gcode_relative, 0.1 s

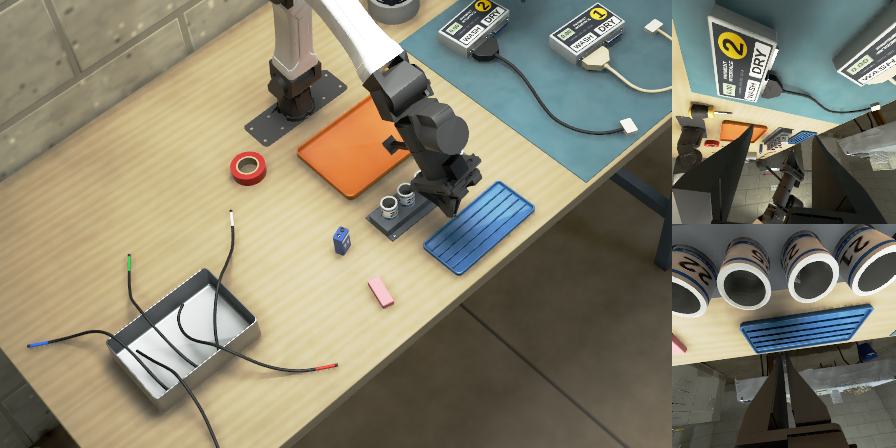R 457 -298 64, 54 7 -84, -12 99 1, 6. L 220 73 129, 32 -51 -80, 93 31 17, 75. Camera 1232 -1024 1538, -49 32 -81, 66 75 -10

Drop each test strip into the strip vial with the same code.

T1 G91 G1 X-10.5 Y12.9 Z7.1 A0.4 B-2.5 C0.9 S4.2
